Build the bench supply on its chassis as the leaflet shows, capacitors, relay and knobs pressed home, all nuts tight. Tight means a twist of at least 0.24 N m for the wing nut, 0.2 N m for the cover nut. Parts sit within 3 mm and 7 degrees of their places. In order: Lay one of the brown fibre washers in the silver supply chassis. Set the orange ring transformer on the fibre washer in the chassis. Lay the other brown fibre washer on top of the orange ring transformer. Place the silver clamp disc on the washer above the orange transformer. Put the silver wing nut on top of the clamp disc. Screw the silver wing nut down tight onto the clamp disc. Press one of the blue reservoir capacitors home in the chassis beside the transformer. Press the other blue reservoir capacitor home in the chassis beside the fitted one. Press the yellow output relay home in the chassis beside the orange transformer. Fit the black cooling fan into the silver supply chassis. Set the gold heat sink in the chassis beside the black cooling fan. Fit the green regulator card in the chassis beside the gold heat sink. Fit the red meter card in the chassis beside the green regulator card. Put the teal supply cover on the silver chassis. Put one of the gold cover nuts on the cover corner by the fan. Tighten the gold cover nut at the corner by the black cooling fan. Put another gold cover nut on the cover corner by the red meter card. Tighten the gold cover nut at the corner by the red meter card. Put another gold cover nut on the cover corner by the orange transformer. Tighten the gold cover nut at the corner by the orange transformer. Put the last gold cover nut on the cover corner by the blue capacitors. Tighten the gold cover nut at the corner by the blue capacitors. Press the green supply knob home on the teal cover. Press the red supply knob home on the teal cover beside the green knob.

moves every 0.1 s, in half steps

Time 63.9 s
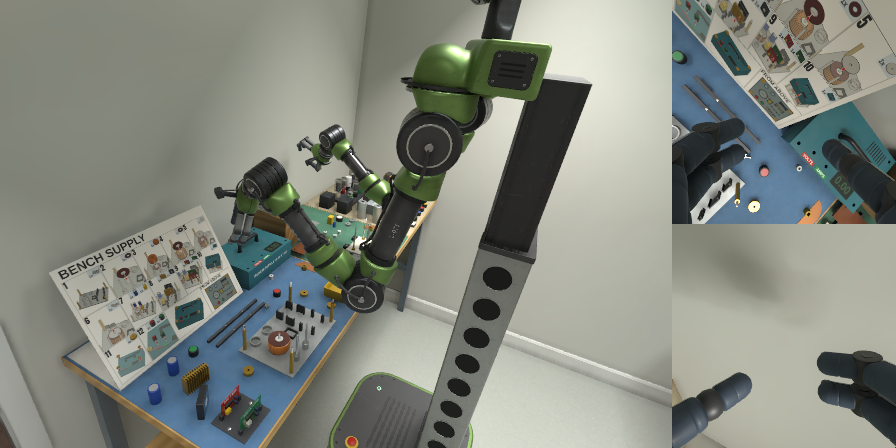C527 R475616625437527573457410496046t500468629i512531630m488531630e567628545 L443623468465593513472476593062t500540645i512460647m488461646e530634431

R493524544468550553500
R495530541464552551500
R498538536463552550500
R498542531460552546500
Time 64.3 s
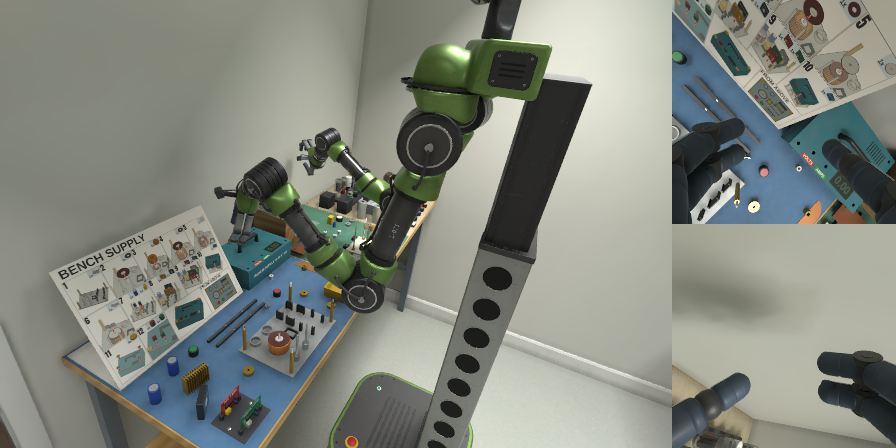C527 R474621632452526584487404523047t500467629i512531630m488531630e565626547 L443623468465593513472476593062t500540645i512460647m488461646e531634431

R500550525458550545500
R498554520457550544500
R499560513456550542500
R499564506452552540500
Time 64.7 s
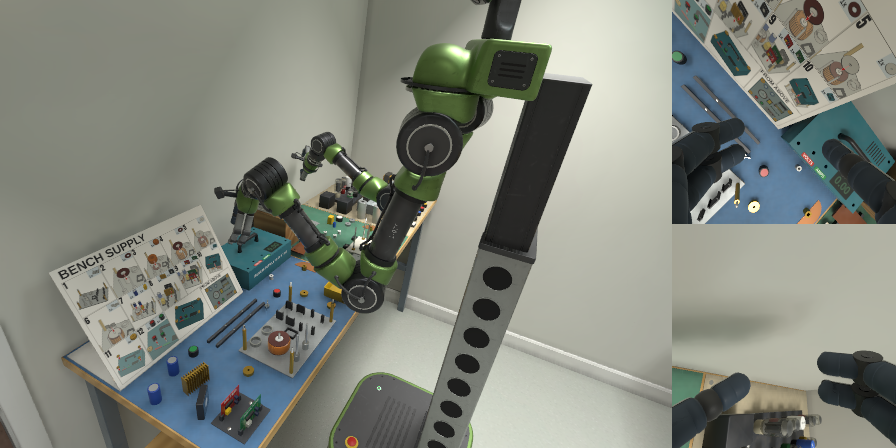C527 R474630636469537588520412544047t500467629i512531630m488531630e563625550 L443623468465593513472476593062t500540645i512460647m488461646e531634431

R497568498452552537500
R495570493450552536500
R494572483447552532500
R492572477446550531500
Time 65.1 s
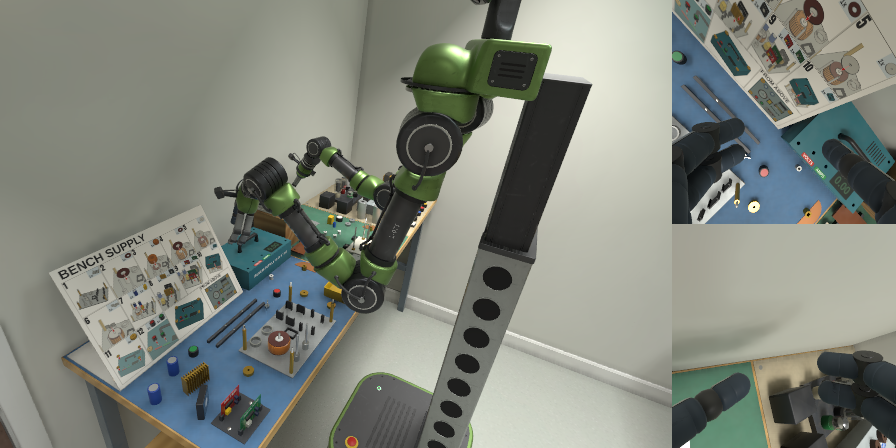C527 R474641635483554583547430555047t500467629i512531630m488531630e560623552 L443623468465593513472476593062t500540645i512460647m488461646e531634431

R488572468445550529500
R488572461444550526500
R485570453443550523500
R482566446442550522500
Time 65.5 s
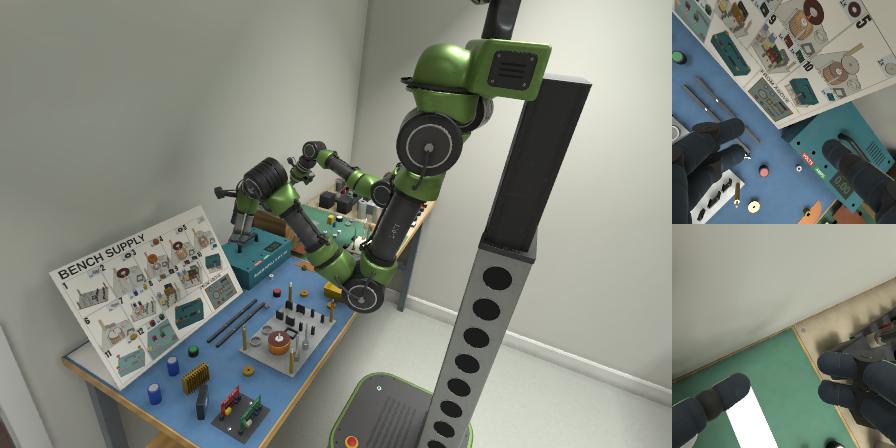C527 R472653629495575566571457555047t500467629i512531630m488531630e557621554 L443623468465593513472476593062t500540645i512460647m488461646e531634431

R479564440441550519500
R477558434439550518500
R476552429438550516500
R475548426438548513500
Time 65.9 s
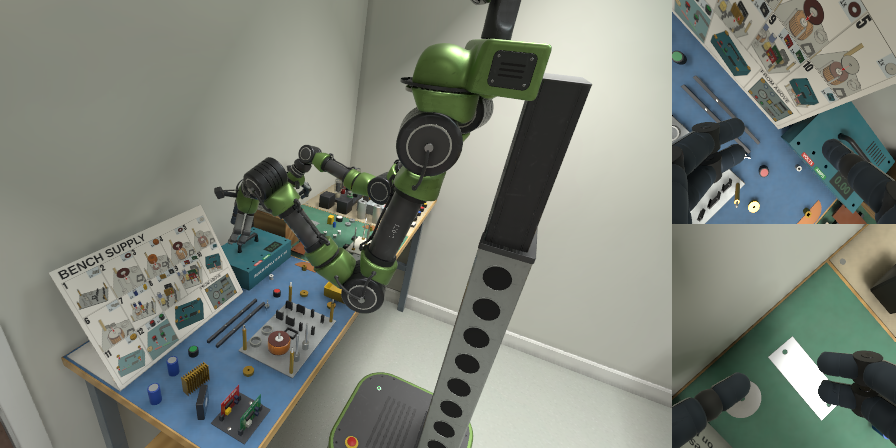C527 R467665617501594534590484540047t500467629i512531630m488531630e555618556 L443623468465593513472476593062t500540645i512460647m488461646e531634431

R474538428441544510500
R476530433447538509500
R480522445458532506500
R485512457468524505500
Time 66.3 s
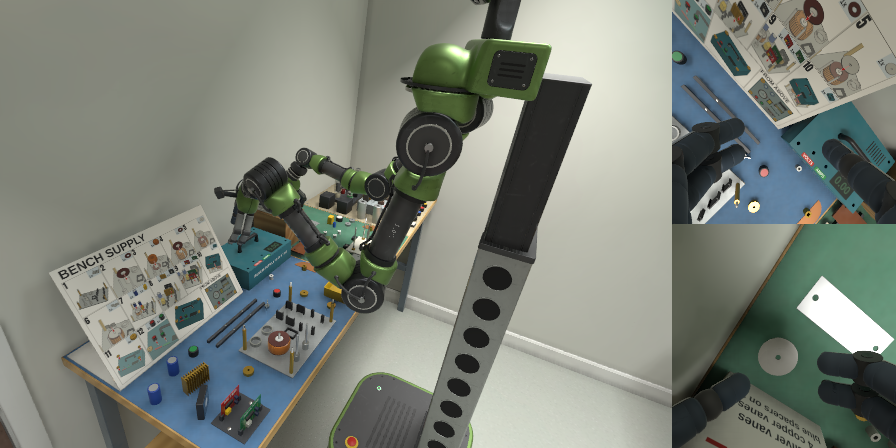C527 R463670606501600506597498523047t500467629i512531630m488531630e552616558 L443623468465593513472476593062t500540645i512460647m488461646e531634431

R491506474
R496502486
hold
hold
hold
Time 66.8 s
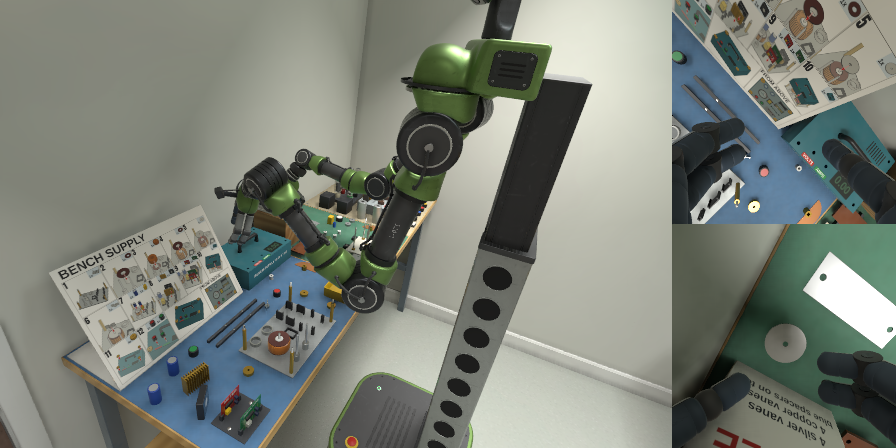C527 R462671604500600500598500519047t500467629i512531630m488531630e551615558 L443623468465593513472476593062t500540645i512460647m488461646e531634431

R504516498
R504536498
R505562496500502500500
R506574494
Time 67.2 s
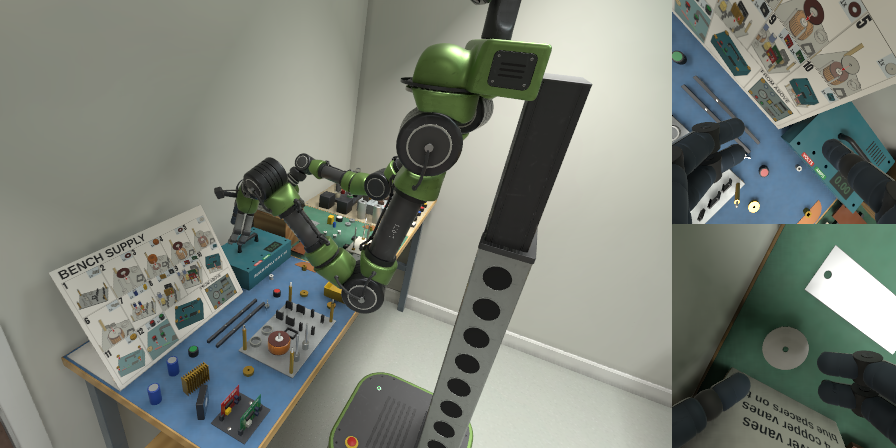C527 R462677603500600500598500518047t500467629i512531630m488531630e552615558 L443623468465593513472476593062t500540645i512460647m488461646e531634431

R506572494
R505564496
R504548498
R503534499
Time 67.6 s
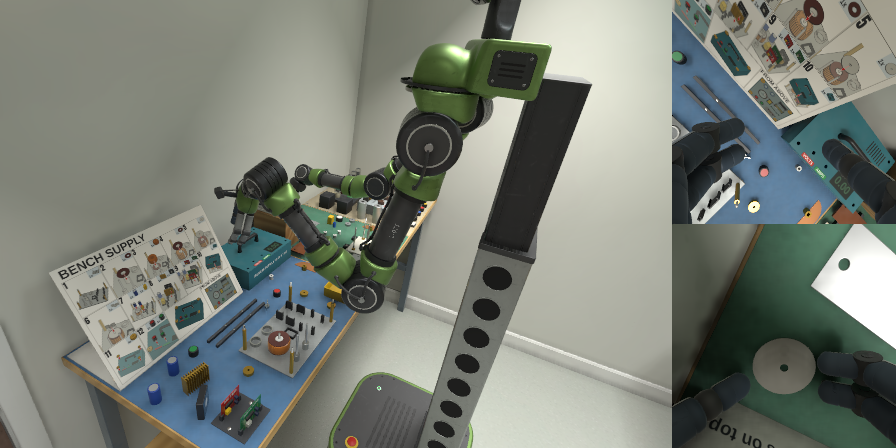C527 R463688603500600500598500518047t500467629i512531630m488531630e551615558 L443623468465593513472476593062t500540645i512460647m488461646e531634431

R503518499500500500500
hold
R503502499
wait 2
Rt500503500i500496500m500496500
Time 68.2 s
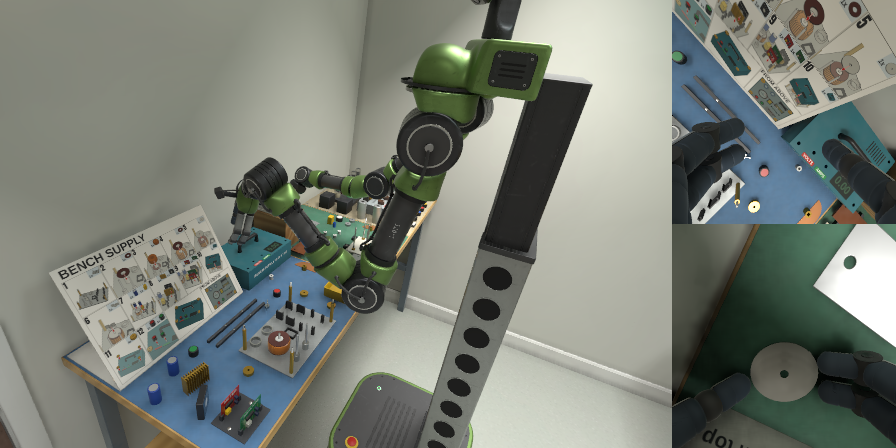C527 R463689603500600500598500518047t500468629i512531630m488531630e551615559 L443623468465593513472476593062t500540645i512460647m488461646e531634431

Rt500504500i500495500m500495500
hold
Rt500504500i500495500m500495500
Rt500504501i500495500m500495500
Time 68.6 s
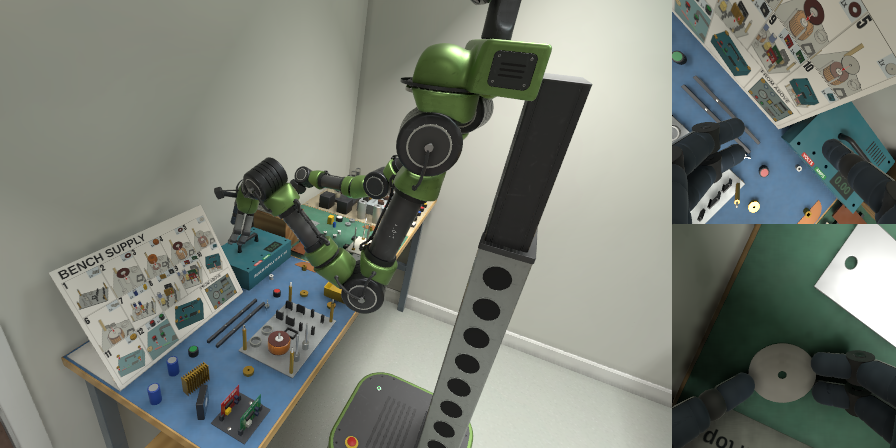C527 R463689603500600500598500518038t500471629i512526630m488526630e550615559 L443623468465593513472476593062t500540645i512460647m488461646e531634431

Rt500504501i500495500m500495500
Rt500504501i500501500m500495500
Rt500501500i500499500m500499500
Rt500503499i500498499m500498499
Rt500503498i500497499m500497498
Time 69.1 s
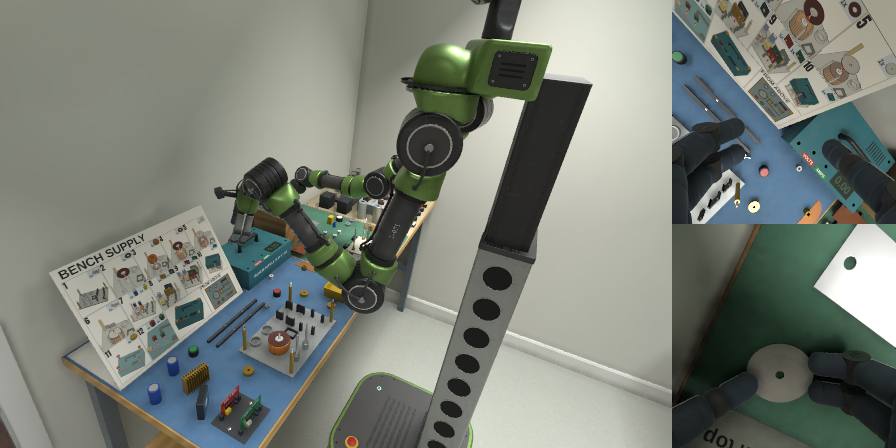C527 R463689603500600500598500518035t500473629i512525631m488524631e551615559 L443623468465593513472476593062t500540645i512460647m488461646e531634431

Rt500504499i500496499
Rt500504499
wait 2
R503496499
R503488499
R503480499
R503470499
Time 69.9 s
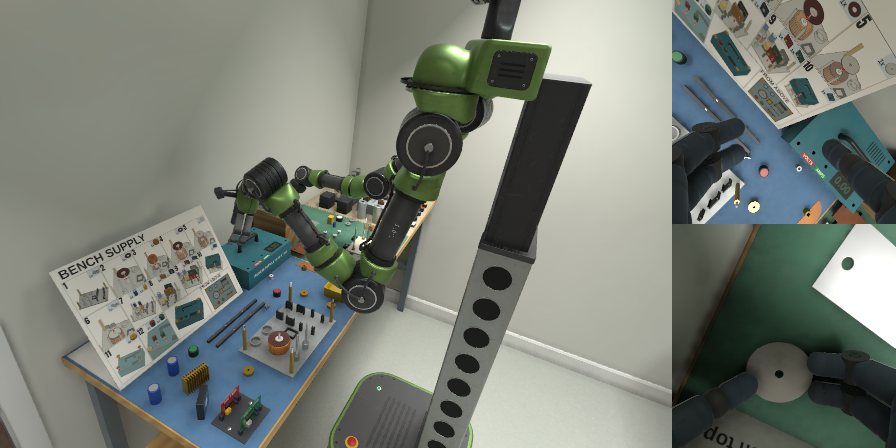C527 R463688603500600500598500518034t500473629i512524631m488524631e551615559 L443623468465593513472476593062t500540645i512460647m488461646e531634431

R503452499
R506434501
R523418513
R545414523
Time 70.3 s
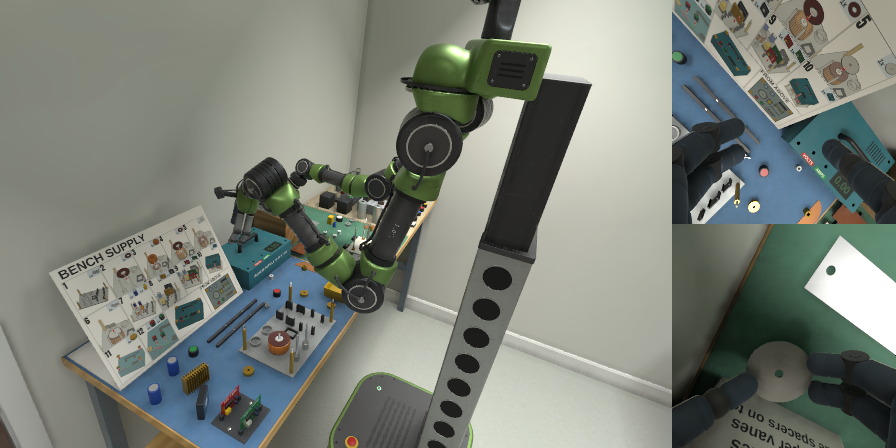C527 R464679603500600500598500518034t500473629i512524631m488524631e553616558 L443623468465593513472476593062t500540645i512460647m488461646e531634431

R572418522
R595428507
R606442475
R608454444
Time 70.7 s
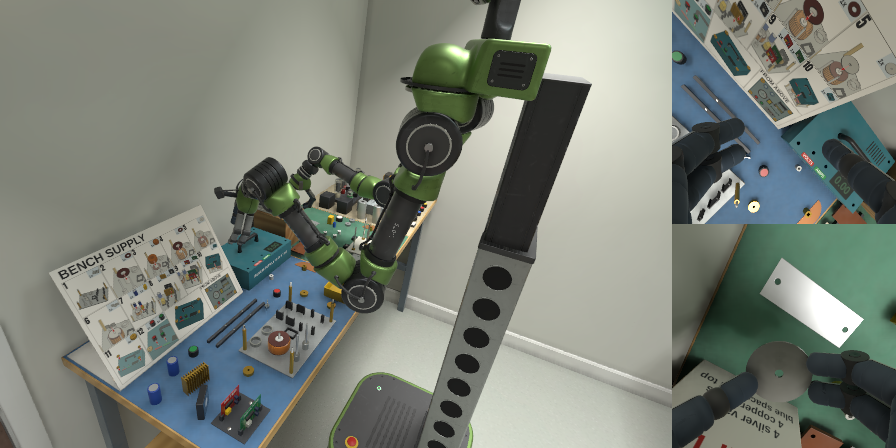C527 R476667605500600500598500518034t500473629i512524631m488524631e562622555 L443623468465593513472476593062t500540645i512460647m488461646e531634431

R604462421
R601466410
R597470410
R589472415
